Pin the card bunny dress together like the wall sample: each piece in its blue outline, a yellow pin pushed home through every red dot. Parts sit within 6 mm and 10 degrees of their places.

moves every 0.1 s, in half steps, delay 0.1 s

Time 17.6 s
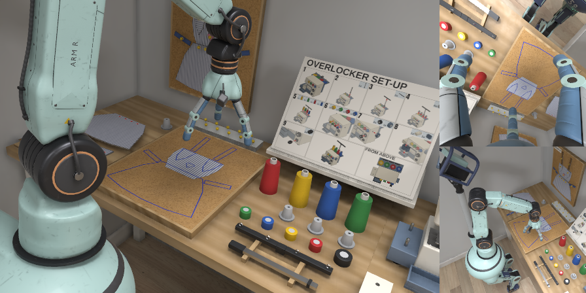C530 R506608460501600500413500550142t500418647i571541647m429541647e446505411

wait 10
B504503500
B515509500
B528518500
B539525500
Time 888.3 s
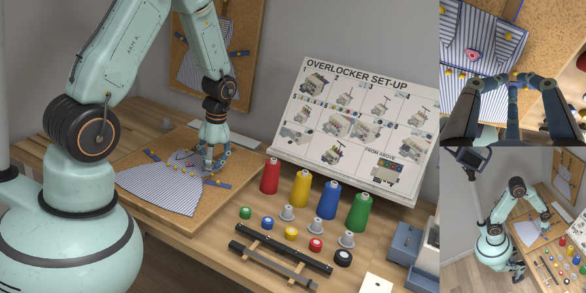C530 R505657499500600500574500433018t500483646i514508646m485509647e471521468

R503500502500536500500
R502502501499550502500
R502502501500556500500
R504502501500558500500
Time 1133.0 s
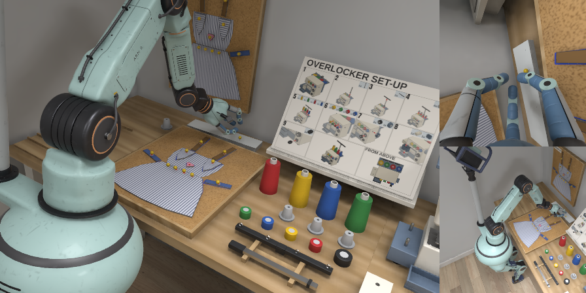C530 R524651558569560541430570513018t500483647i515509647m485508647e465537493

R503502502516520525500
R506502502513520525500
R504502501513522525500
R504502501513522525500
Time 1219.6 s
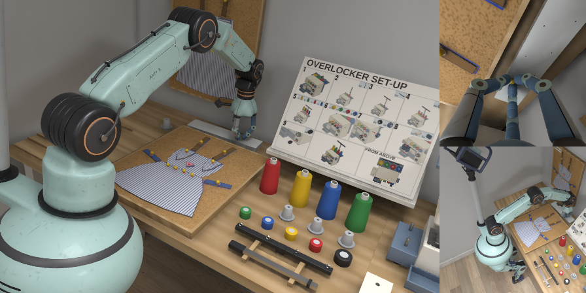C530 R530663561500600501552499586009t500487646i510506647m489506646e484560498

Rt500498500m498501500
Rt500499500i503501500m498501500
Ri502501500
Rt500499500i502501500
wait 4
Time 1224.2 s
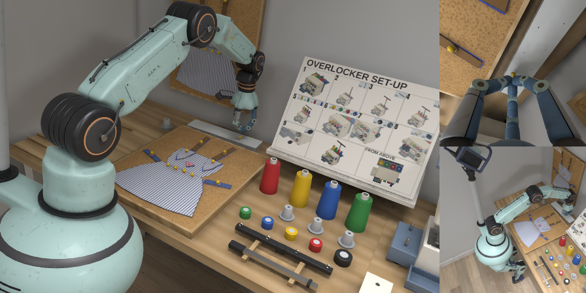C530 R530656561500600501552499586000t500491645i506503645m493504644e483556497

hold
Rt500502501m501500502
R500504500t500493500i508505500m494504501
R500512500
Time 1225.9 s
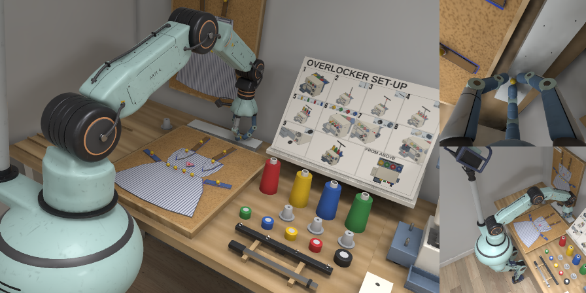C530 R530663561500600500552500586017t500483647i514508647m486508647e485560499

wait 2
Rt500506500i495497500m505497500
hold
Rt500506500m505497500
Rt500506499i495497499m506497499
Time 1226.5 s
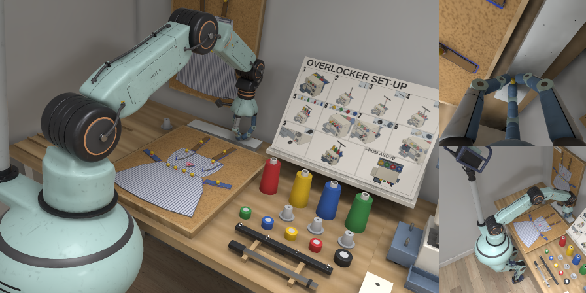C530 R530663561500600500552500586008t500488647i511506647m490506648e485561499

Rt500503499i497498498m504498498
Rt500505497i492496496m508495495
Rt500507496i490495494m510494493
Ri491495495m509494494
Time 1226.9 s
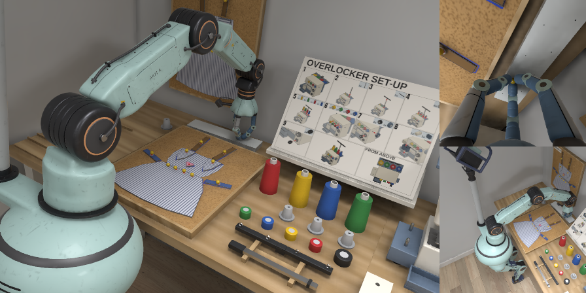C530 R530663561500600500552500586005t500490647i510506647m491505647e485561499

Rm509495495
hold
hold
Rt500503499i496497498m504498498
Rt500499500i499500500m500499500
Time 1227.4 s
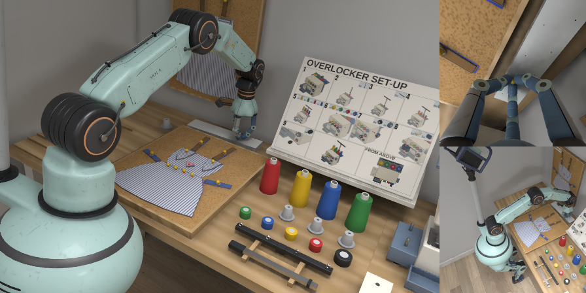C530 R530663561500600500552500586005t500490647i510506647m491505647e485561499

Rt500498500i502501500m498501500
Rt500496500i504502500m497502500
Rt500495499i505503499m495503499
hold
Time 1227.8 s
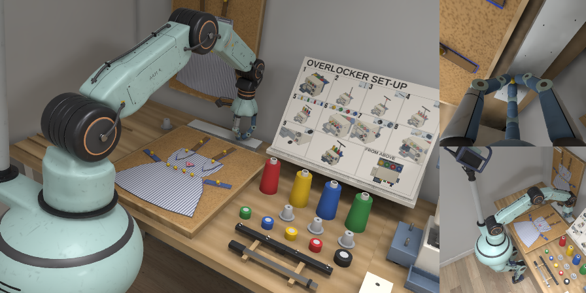C530 R530663561500600500552500586011t500486647i512507647m489506647e485561499

Rt500498500i502501500m498502500
hold
hold
R499500502
hold
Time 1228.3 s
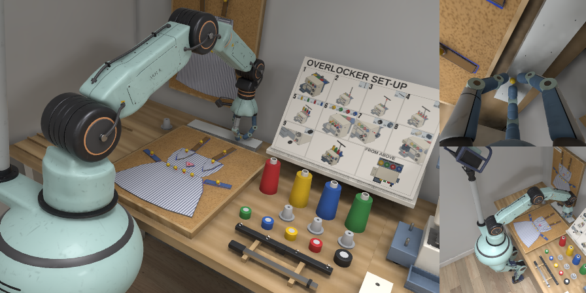C530 R530663561500600500552500586017t500483647i515509647m486509647e485561499

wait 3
Rt500506500i496497500m505497500
hold
Rt500506500i496497500
Rt500506500i495498500m505497500
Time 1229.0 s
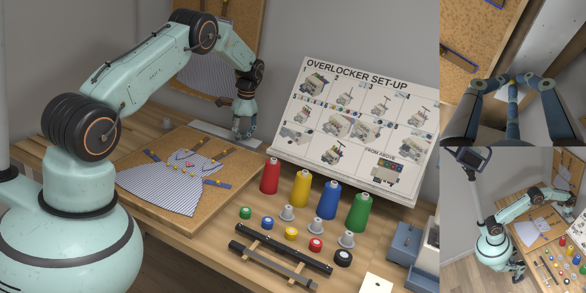C530 R530663561500600500552500586009t500488647i512506647m489507647e485561499

Rt500501500i495498500m501499500
Rt500502499i498499499m503498499
Rt500505497i495497497m507496496
Rt500508496i493496495m510494494
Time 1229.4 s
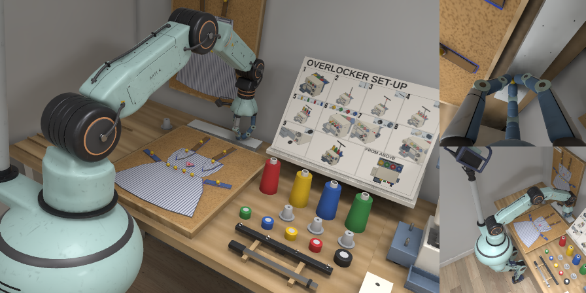C530 R530663561500600500552500586007t500489647i510506647m490506648e485561499

Rt500506497i494496496m508495495
Rm507496496
Ri495497497
hold
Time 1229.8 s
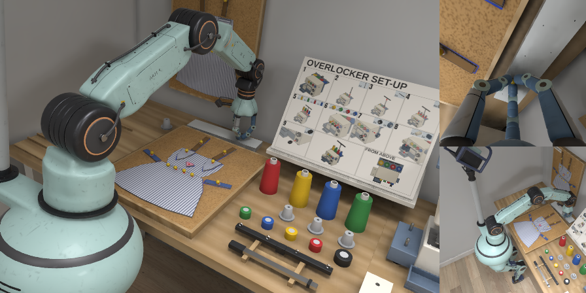C530 R530663561500600500552500586005t500490647i510505646m490506647e485561499

hold
Rt500503499i497498499m503498498
Rt500499500i499500500m500499500
Rt500498500i502501500m498501500
Rt500496500i504502500m497502500
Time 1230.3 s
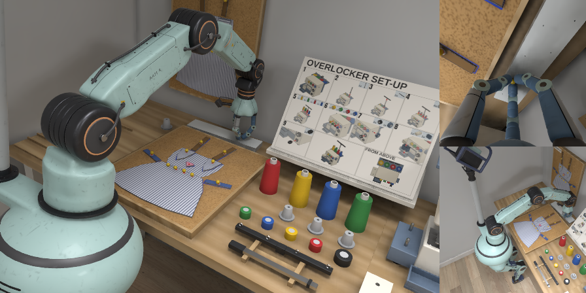C530 R530663561500600500552500586008t500489647i510506647m489506648e485561499

Rt500494499i505503499m496503499
Ri503502500
Rt500498500i501501500m498501500
hold
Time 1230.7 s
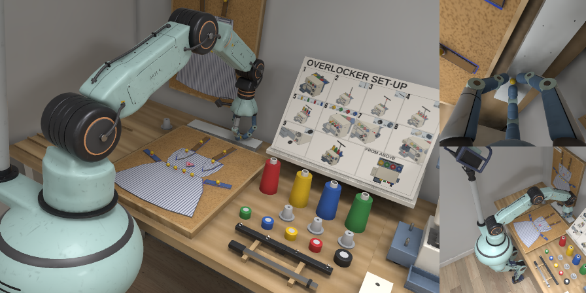C530 R530663561500600500552500586017t500484647i514508647m485509647e485561499

Rm500499500
R501500498
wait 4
Rt500506500i496498500m505498500
hold
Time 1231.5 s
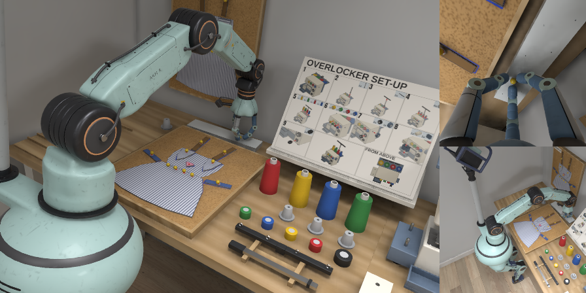C530 R530663561500600500552500586016t500484647i514508647m486508647e485561499

Rt500506500i496497500m505498500
Rt500506500i496497500m505497500
Rt500502499i498499499m502499499
Rt500505497i494497496m506496496
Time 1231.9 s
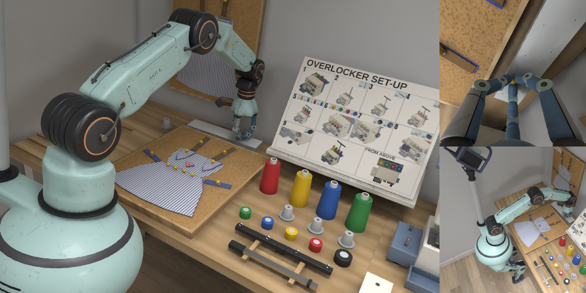C530 R530663561500600500552500586007t500490648i511506647m490506648e485560499

Rt500507495i491495494m509494494
Rm509495495
hold
Rt500506497
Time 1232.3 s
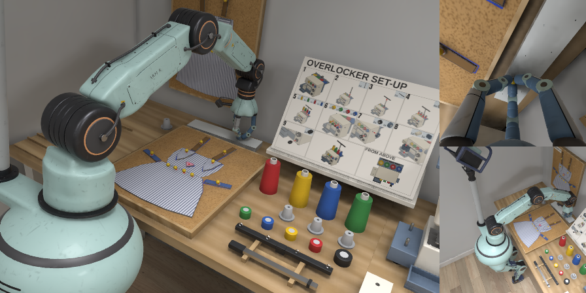C530 R530663561500600500552500586005t500491646i510506646m490505647e485561499

Ri493495496
hold
hold
Rt500503499i496498498m504498498
Rt500501500i499500500m500500501
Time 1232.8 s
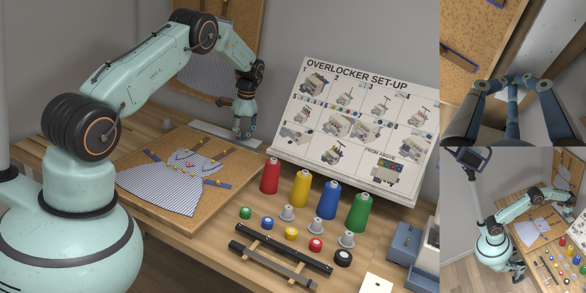C530 R530663561500600500552500586005t500491646i510506646m490505647e485561499

Rt500498500i502501500m498501500
Rt500496500i504502500m496502500
Rt500496499
Rt500496500i502501500
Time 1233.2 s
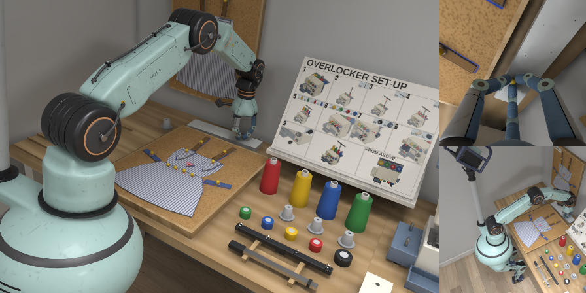C530 R530663561500600500552500586012t500487647i513508646m487507647e485561499

hold
Rt500498500
hold
Rt500499500
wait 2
Rt500505500i496498500m505497499
hold
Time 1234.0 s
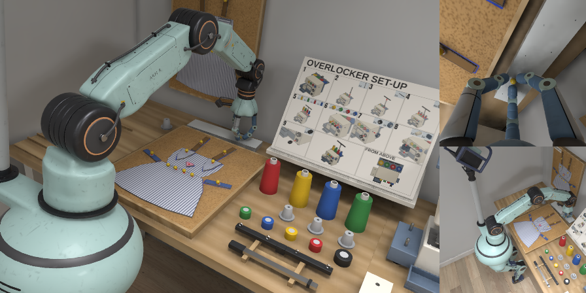C530 R530663561500600500552500586014t500485647i513508646m487507647e485561499

Rt500505500i496498500m505497500
Rt500505500i496497500m504498500
Rt500501499i499499499m501500499
Rt500503498i495497497m505497497
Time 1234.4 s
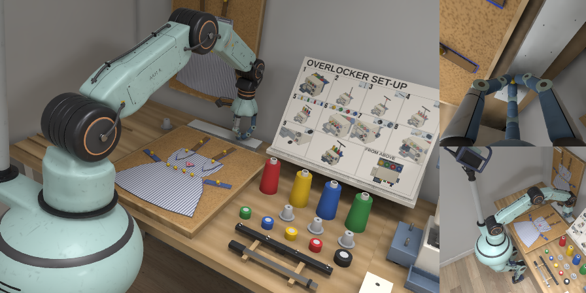C530 R530663561500600500552500586007t500489647i510506647m490505647e485560499

Rt500506496i491495494m509495494
Ri492495495
Rm508496496
Ri493496496
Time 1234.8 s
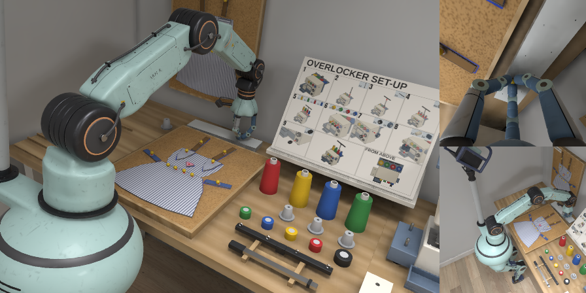C530 R530663561500600500552500586005t500490646i510506646m491505646e485561499

hold
hold
R498498499
R498494499
R500486500
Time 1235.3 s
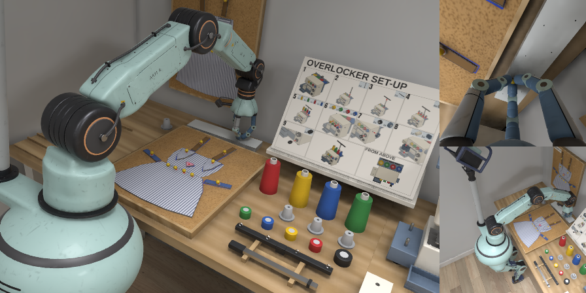C530 R530663561500600500552500586005t500490646i510506646m491505646e485560498

R500480500
R500476500
R500476500
R500482500
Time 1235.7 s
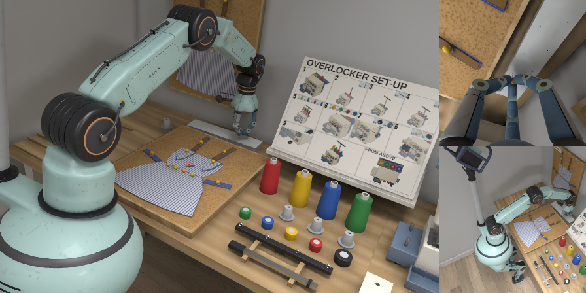C530 R530658561500600500552500586005t500490646i510506646m491505646e484558497

R500490500
R500496500
hold
hold
R487488485
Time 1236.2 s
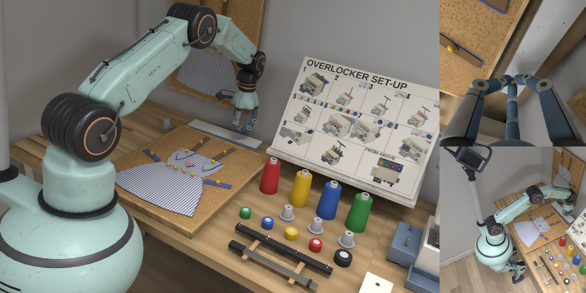C530 R530656561500600500552500586005t500490646i510506646m491505646e484557497

R473478466
R455482447
R441494432502500501500
R436500423503500502500
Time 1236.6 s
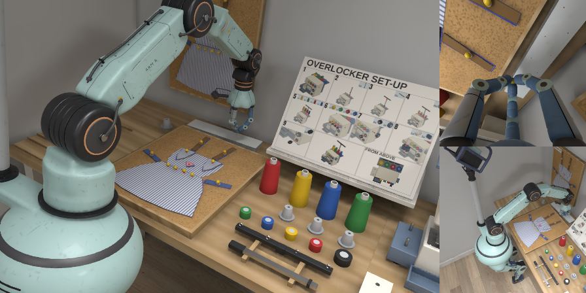C530 R523653553500600501552499586005t500490646i510506646m491505646e478543491

R434500422
R433500420502500501500
R434502422503500502500
R434502422
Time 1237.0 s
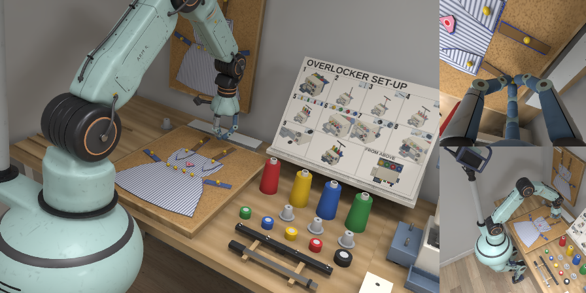C530 R508654536499600504552497586005t500490646i510506646m491505646e471529481

R434502422500500503500
R436500423500500503500
R439500425503500502500
R451500442
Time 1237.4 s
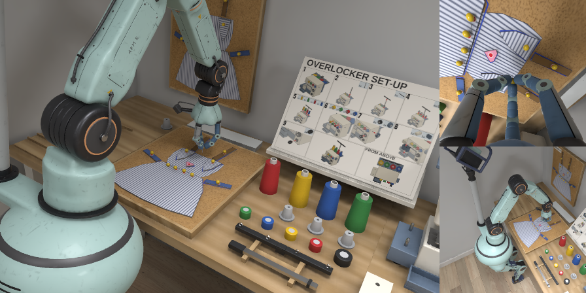C530 R494654519498600506552496585005t500490646i510506646m491505646e464520472

R467502462
R483502479
hold
R500500500
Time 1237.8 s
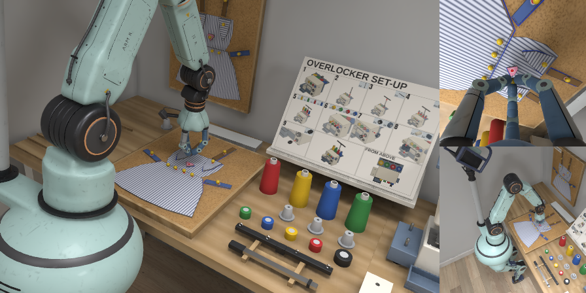C530 R488654511498600507552495585005t500490646i510506646m491505646e462518469

hold
hold
hold
R500508503
R500518503
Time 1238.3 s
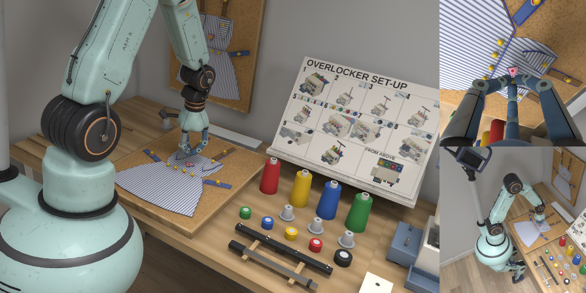C530 R488654511497600507552496585005t500490646i510506646m491505646e463518470

R500518503
R500514500
R500510500
R500506500
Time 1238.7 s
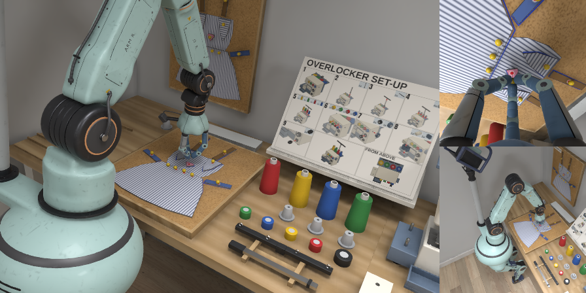C530 R488658512497600506552496585005t500490646i510506646m491505646e464520472

hold
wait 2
R500502500
hold
hold
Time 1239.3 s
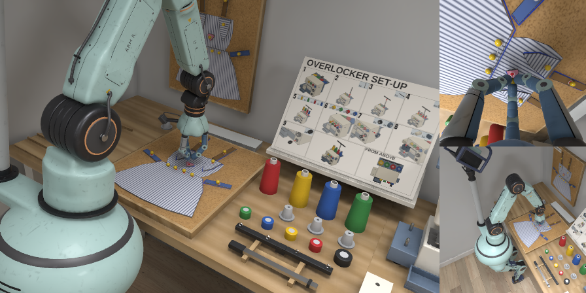C530 R488659512497600507552496585005t500490646i510506646m491505646e464520473

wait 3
Rt500505498i493497497m508496495
hold
hold
R500502500
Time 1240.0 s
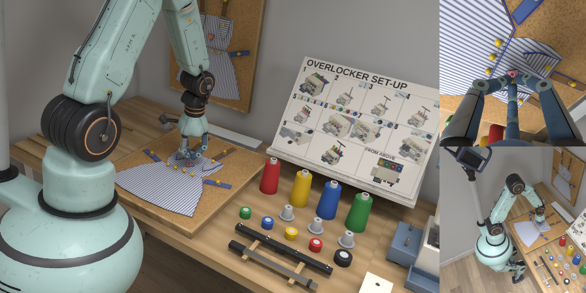C530 R488659512497600507552496585005t500490646i510506646m491505646e464520473

hold
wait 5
Rt500512493i485492490m515491490
Rt500520487i474486480m525486480
Rt500525483i469482473m531483472
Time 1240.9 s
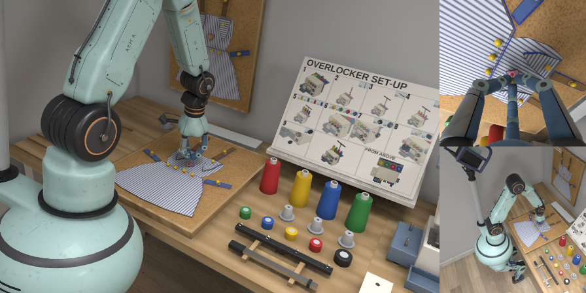C530 R488659512497600507552496585004t500490646i509506646m491504645e465520473

Ri471483475m530483473
Ri473483475m527484475
hold
hold
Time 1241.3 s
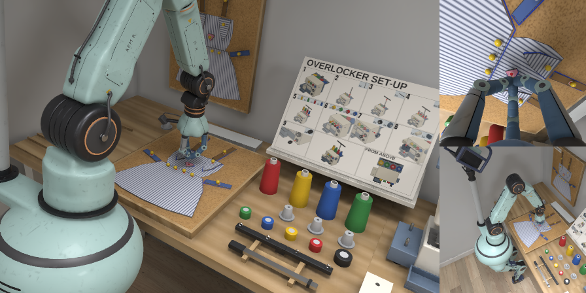C530 R488659512497600507552496585000t500494644i506504644m495504644e465520473

R501502498t500519487i475484477m525485478
R501502496t500514491i481488484m519488485
hold
hold
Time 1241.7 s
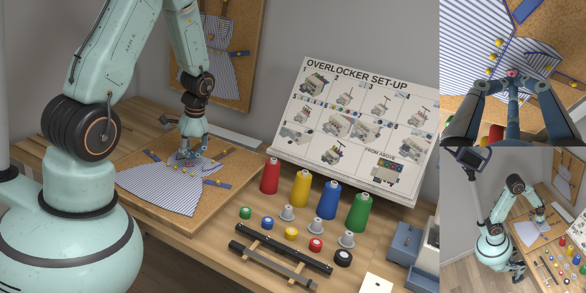C530 R488659511497600507552496585000t500494644i506505645m495504644e465520473

hold
R498500499504500498500
R497500498506500495500
R497500498508502493500
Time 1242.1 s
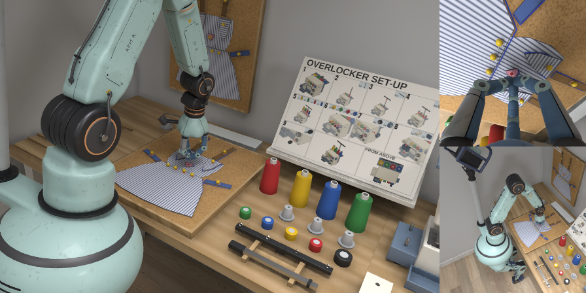C530 R488659511498600508552494585000t500494644i506505644m495504644e464520472

R497500498508502493500
R500500497506500495500
hold
R500500500
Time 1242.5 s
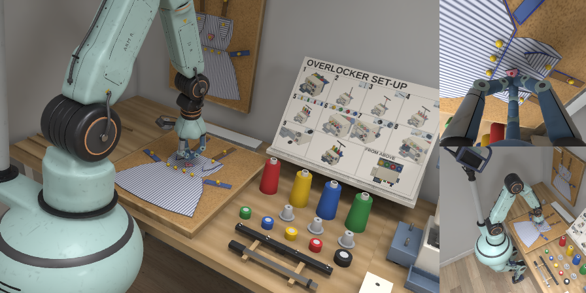C530 R488659510503599513552487585000t500493644i506505644m495504644e463519471

hold
hold
hold
R500500500502500494500
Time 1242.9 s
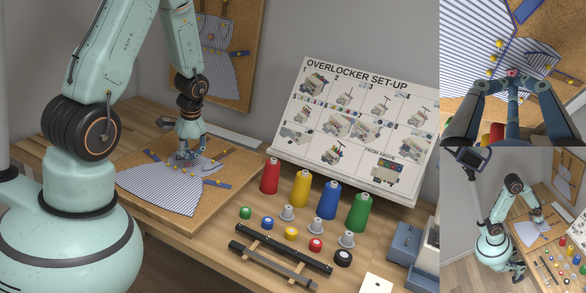C530 R488659511503599513552487585000t500493644i506504644m495504644e463519471

R498502499504502485500t500497502i501500501m498500501
R497502498504502485500t500504498i492495495m508495495
R497500500503500490500t500511493i483490488m516490488
R501500498503500490500t500514491i480488485m520488485
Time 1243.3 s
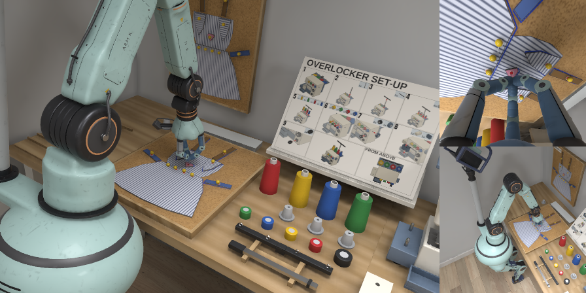C530 R487659510511598516551481584000t500493644i506504645m494503644e461518471

R500500500505500491500t500514491i479488484m521488484
Rt500515491i478488483m521487483
hold
Rt500513492i479488484m520488484
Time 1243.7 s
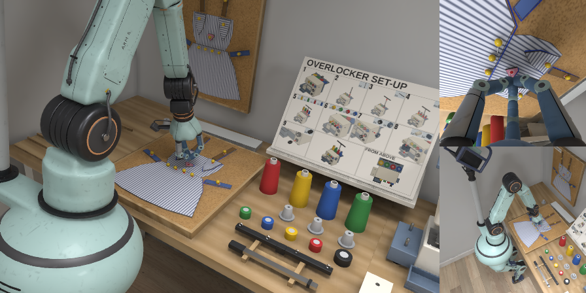C530 R487659511515597518550477583000t500494644i506504645m494504645e460518470

hold
hold
hold
R499502502
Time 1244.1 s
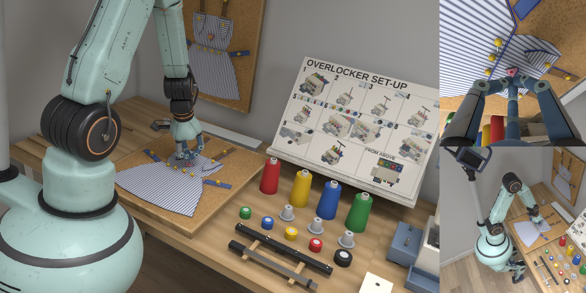C530 R487659511515597518550477583000t500494644i506503645m494504645e460518470

R498502503
R498500503
Ri480489484
hold
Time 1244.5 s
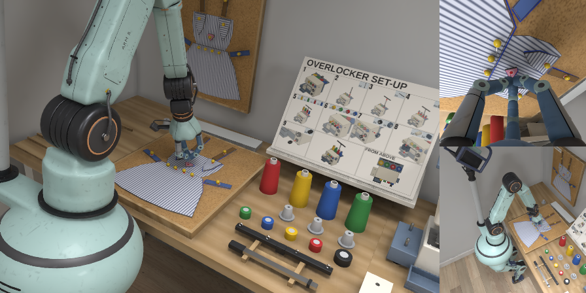C530 R487659511515597518550477583000t500494644i505503645m495504645e460518471

hold
R500502503
R502502504
hold
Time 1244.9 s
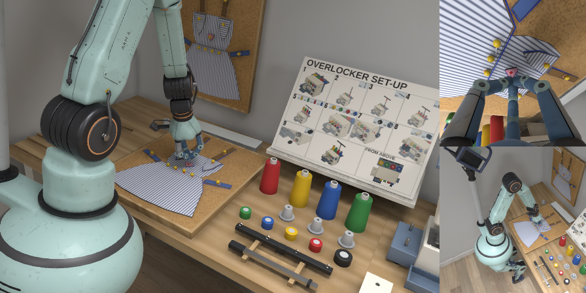C530 R487659511515597518550477583000t500494644i506503645m494504645e460518471

R502500501
Rt500500501i496497498m504497498
Rt500507496i487493491m513492491
Rt500514491i479488483m521488483
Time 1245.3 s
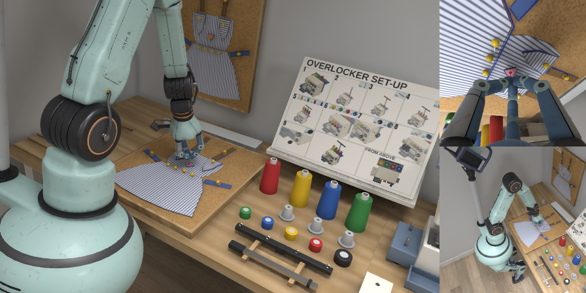C530 R487659512515597518550477583000t500493644i506503645m494503645e460518471

hold
hold
R500500500502500501500i479488484
Rt500513492
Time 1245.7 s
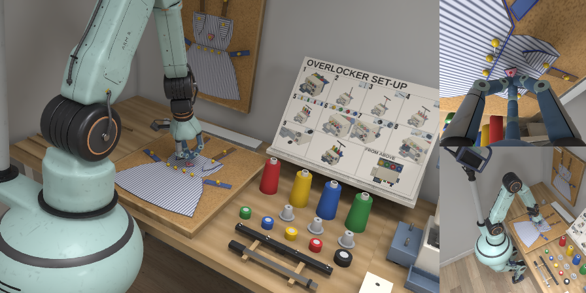C530 R487659512515597518550477583000t500494644i506503645m494503645e460518471

hold
hold
hold
Rt500510494i483490487m517489487
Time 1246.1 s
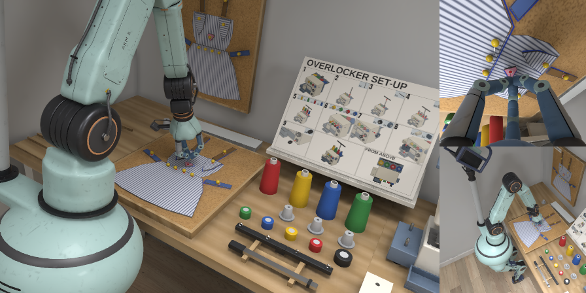C530 R487659512515597518550476583000t500494644i506503645m495504645e460518471

Rt500506497i487493492m512492492
Rt500504498i490494494m510493494
Rt500502499i493496496m507495496
Rt500501500i494497497m505497497
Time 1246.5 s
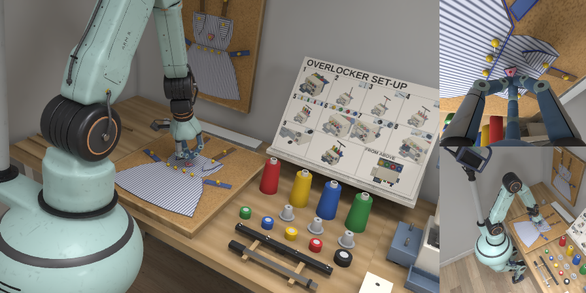C530 R487659512515597518550476583000t500494644i506503645m494503645e460518471

Ri495498497
Rt500500501i497499498m503498498
R502502501t500499500i499500499m501499499
R502504501t500495501i503503500m497502500
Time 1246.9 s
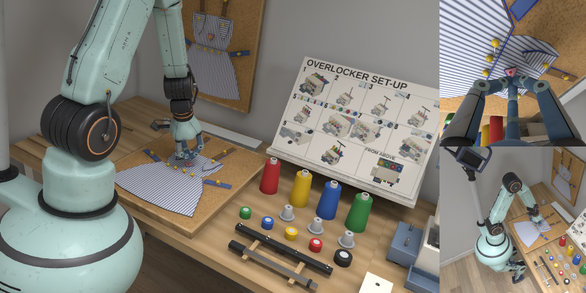C530 R487659512515597518550476583000t500493645i506503645m494503645e460518471

R502506501t500493501i506504501m494504501
R502508501t500494502i506504502m493504502
Rt500497501i505503502
Ri502501501
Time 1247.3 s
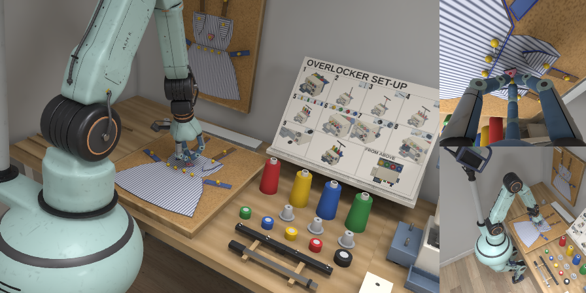C530 R487660512515597518550477583011t500486646i511506646m489507646e461519472

Rm499500500
Rt500505500i495498500m504497500
hold
Rt500505500i495497500m505498500
